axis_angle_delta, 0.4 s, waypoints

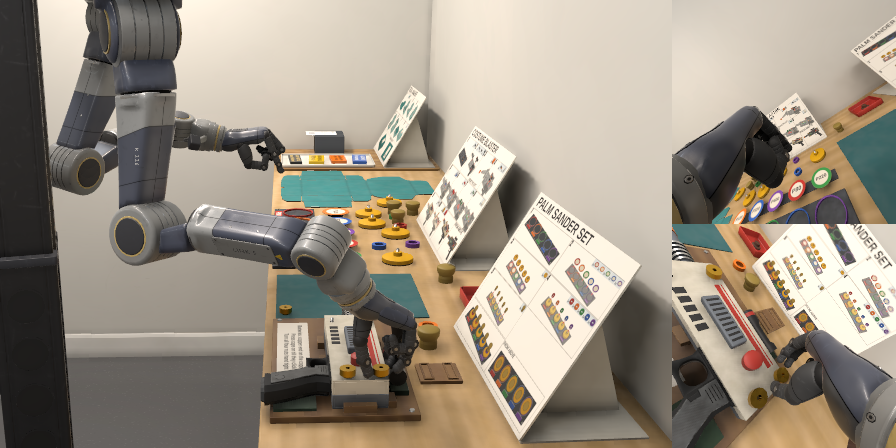R 394 -425 61, 0 -1 -100, 98 22 0, 30, tips 16 25 125, 24 69 125, 6 70 125, -10 40 65, -22 40 59. L 410 275 219, 62 -16 -76, -74 20 -65, 0, tips 21 -44 80, 17 -48 125, 6 -44 74, -10 -40 66, -22 -39 59. Base. Camera -35 -1524 614, 30 92 -27, 95 -30 1

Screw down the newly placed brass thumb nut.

right position: -0.1 -0.1 -0.1; rotation: 0.00 0.01 1.00 55.8; gripper: 2.4; thumb: -0.1 0.0 0.0; index: 0.0 -0.6 0.0; middle: 0.0 -0.7 0.0; ring: 0.0 0.0 0.0; little: 0.1 -0.1 0.1
left position: 0.0 -0.1 0.1; thumb: 0.0 0.0 0.1; index: 0.0 0.0 0.0; middle: 0.0 0.0 0.0; ring: 0.0 0.0 0.0; little: 0.0 0.0 0.0
base: 0.0 0.0 0.0
